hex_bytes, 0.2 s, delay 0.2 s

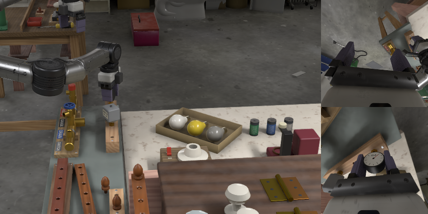R -187 845 1844, 0 100 0, 33 0 95, 46. L -350 644 2061, 0 100 -2, 74 -2 -67, 94. Base. Camera 927, 0 44 90, 100 0 0

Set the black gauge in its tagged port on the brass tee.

80D7F371E802802770A00800800800800800800000800800800
